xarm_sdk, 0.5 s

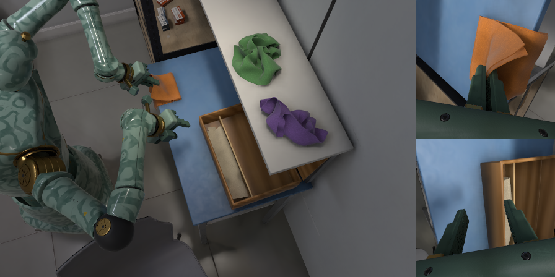R 557 -248 139, 57 3 -82, 82 4 57, 49. L 563 0 64, 66 -11 -74, -73 12 -67, 3. Base. Camera 434 -704 1144, 18 35 -92, 90 -44 0
right.set_servo_cartesian([557.3, -247.9, 139.0, 145.3, -0.2, 92.7])
right.set_gripper_position(378)
left.set_servo_cartesian([562.6, -0.3, 63.6, -138.0, 0.0, -99.1])
left.set_gripper_position(21)
base.move(0.0, 0.0, 0.0)

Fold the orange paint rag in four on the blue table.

left.set_servo_cartesian([541.1, 2.7, 53.1, -136.3, -0.1, -99.1])
left.set_gripper_position(0)
base.move(0.0, 0.1, 0.0)
